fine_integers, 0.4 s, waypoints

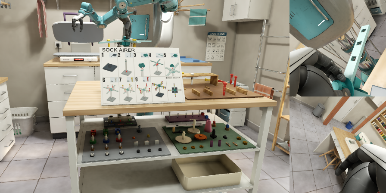R 377 -421 1234, 5 0 -100, 100 0 5, 27, tips 15 18 124, 15 76 125, 6 44 75. L 430 160 1193, -1 -1 -100, 88 47 -1, 19, tips 18 -33 123, 23 -62 125, 7 -72 124. Base. Camera 1550 1126 1208, -78 -57 -27, -59 80 2
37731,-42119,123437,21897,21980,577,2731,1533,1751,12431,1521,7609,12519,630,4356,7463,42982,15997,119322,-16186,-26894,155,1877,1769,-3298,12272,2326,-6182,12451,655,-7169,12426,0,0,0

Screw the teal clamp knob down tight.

37700,-42080,123459,21896,21985,592,2689,1545,1738,12431,1518,7610,12517,631,4360,7477,42995,16012,119322,-17582,-26026,-37,249,1569,-4098,12072,2320,-5846,12365,657,-6714,12334,-8,-2,1
